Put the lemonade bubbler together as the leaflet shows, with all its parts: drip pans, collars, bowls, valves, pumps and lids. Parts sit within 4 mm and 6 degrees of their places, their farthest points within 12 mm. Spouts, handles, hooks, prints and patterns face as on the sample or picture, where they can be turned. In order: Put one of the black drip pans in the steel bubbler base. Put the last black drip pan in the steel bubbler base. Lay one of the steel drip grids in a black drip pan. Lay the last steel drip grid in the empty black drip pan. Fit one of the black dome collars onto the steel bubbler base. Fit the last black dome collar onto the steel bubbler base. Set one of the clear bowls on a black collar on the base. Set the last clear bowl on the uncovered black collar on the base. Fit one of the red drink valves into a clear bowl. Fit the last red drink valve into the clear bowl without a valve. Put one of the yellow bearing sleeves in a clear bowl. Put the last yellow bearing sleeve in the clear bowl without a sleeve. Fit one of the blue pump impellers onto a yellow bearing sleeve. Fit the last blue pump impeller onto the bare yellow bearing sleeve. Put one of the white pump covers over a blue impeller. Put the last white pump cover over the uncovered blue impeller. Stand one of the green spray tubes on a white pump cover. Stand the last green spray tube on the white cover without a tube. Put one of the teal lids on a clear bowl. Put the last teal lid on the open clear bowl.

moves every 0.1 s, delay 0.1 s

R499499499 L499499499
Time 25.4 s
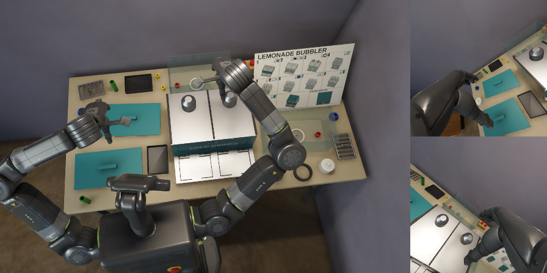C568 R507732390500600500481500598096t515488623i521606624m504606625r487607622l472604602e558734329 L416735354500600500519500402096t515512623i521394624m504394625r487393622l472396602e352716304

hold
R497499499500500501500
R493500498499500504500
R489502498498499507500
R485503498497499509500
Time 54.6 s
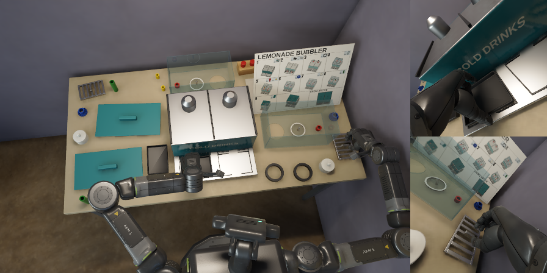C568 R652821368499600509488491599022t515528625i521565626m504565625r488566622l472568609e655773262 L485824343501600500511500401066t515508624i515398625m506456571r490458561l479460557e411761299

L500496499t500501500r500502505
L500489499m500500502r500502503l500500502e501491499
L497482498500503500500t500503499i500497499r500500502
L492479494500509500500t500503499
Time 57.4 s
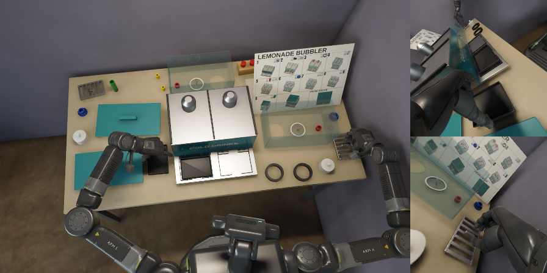C568 R652821368499600509488491599022t515528625i521565626m504565625r488566622l472568609e655774262 L444822354501600499400500491072t515512623i515395624m506456574r490460566l478460559e395771282

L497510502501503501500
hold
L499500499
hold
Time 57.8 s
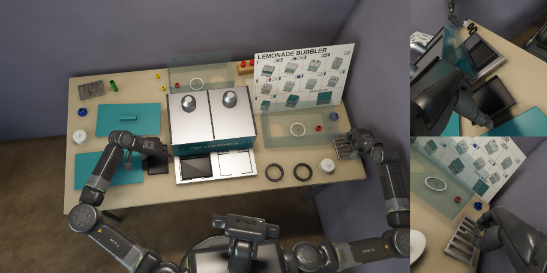C568 R652821368499600509488491599022t515528625i521565626m504565625r488566622l472568609e655774262 L443824354500600500400500492071t515512623i515395624m506456574r490460566l478460559e395772283

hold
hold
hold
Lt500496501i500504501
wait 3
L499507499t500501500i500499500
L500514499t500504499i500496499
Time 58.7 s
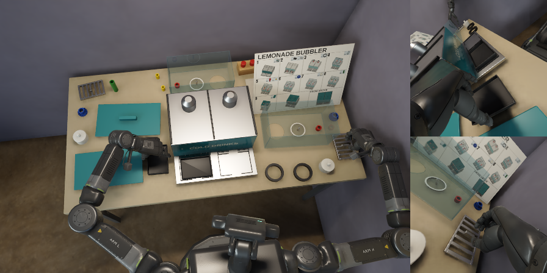C568 R652821368499600509488491599022t515528625i521565626m504565625r488566622l472568609e655774262 L443825354500600500400500492066t515509624i515398625m506456574r490460566l478460559e395772283

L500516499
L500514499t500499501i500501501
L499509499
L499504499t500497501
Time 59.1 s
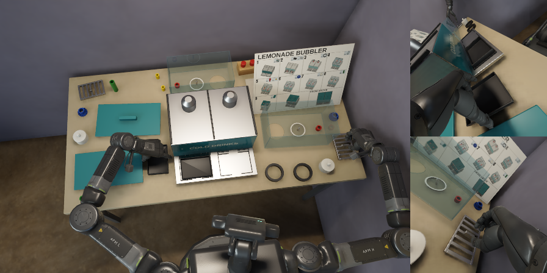C568 R652821368499600509488491599022t515528625i521565626m504565625r488566622l472568609e655774262 L444831354500600500400500492068t515510623i515398625m506456574r490460566l478460559e395775283

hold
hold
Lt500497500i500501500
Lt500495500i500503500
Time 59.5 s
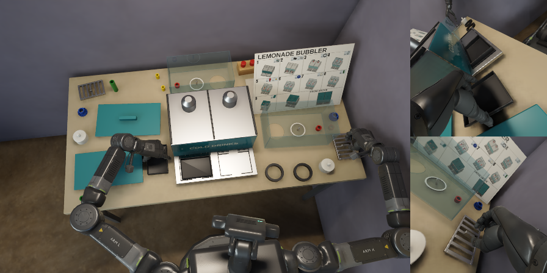C568 R652821368499600509488491599022t515528625i521565626m504565625r488566622l472568609e655774262 L443831354500600500400500492065t515508624i515400626m506456574r490460566l478460559e395775283

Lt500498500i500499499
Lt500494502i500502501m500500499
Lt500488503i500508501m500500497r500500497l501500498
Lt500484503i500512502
